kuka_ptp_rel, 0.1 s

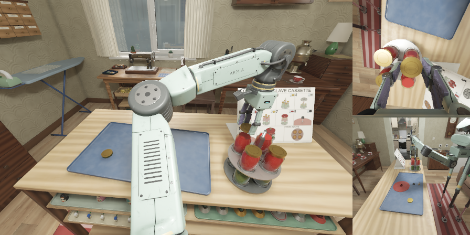R joints -21 115 77 87 -115 -103 9, 680 -233 236, 0 0 -100, 99 17 0, 51. Torso joints 611. Base. Camera 244 6 559, 82 6 -57, 7 -100 0

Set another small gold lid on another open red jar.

PTP_REL {A1 -0.17, A2 -0.59, A3 0.27, A4 0.83, A5 0.47, A6 0.54, A7 -0.37}
GRIP(41.8)
